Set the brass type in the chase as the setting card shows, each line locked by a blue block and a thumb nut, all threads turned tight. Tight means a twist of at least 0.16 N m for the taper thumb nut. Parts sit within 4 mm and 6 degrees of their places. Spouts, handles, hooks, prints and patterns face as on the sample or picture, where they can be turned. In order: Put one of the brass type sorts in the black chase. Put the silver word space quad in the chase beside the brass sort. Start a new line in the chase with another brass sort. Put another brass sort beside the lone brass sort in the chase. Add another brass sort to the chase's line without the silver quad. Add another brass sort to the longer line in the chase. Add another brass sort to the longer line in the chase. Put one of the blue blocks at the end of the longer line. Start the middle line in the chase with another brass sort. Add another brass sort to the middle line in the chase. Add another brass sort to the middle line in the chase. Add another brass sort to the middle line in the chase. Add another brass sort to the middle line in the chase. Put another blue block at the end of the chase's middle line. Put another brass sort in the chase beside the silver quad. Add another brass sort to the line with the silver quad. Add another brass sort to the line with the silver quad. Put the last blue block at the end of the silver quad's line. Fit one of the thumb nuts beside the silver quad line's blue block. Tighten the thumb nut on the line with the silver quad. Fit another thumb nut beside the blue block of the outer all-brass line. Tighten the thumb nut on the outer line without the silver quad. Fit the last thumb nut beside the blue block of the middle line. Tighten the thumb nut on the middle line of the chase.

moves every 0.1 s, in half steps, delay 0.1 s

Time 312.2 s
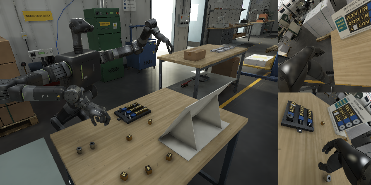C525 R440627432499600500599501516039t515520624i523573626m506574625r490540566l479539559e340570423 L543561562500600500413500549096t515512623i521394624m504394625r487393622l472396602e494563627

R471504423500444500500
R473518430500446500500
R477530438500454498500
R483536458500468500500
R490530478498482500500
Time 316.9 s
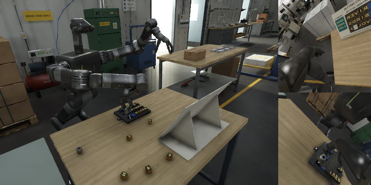C525 R477627470500600500418500557017t515529624i524561626m506561625r490543556l478542551e426567447 L543561562500600500413500549096t515512623i521394624m504394625r487393622l472396602e494563628

R510522518500482500500
R502514506
hold
hold
hold
hold
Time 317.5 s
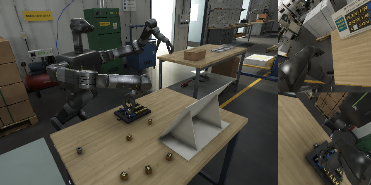C525 R479631472500600500414500550017t515529624i524561626m506561625r490543556l478542551e429570450 L543561562500600500413500549096t515512623i521394624m504394625r487393622l472396602e494563627

hold
R496498498
R496498496
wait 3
R496500500
R494504500
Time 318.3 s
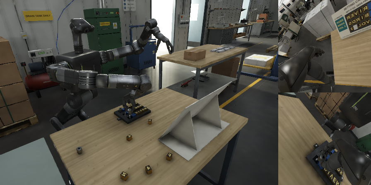C525 R479631472500600500414500550017t515529624i524561626m506561625r490543556l478542551e429570450 L543561562500600500413500549096t515512623i521394624m504394625r487393622l472396602e494563628

R494506500
R494506500
R496504500
R498504500t501514497i499490497m500495498
R498502500
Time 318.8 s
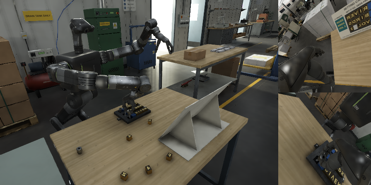C525 R478633472500600500414500550017t515529624i524561626m506561625r490543556l478542551e429571450 L543561562500600500413500549096t515512623i521394624m504394625r487393622l472396602e494563627

R498502500
R498502500
R498502500
R496502500
R496504500
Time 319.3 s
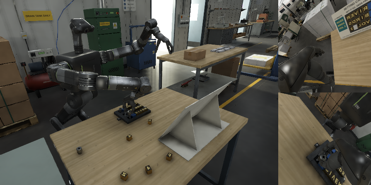C525 R478634472500600500414500550017t514528625i524560626m506561625r490543556l478542551e429572450 L543561562500600500413500549096t515512623i521394624m504394625r487393622l472396602e494563627

R496508498
R498508498
R498508500
R496508500
R496508500
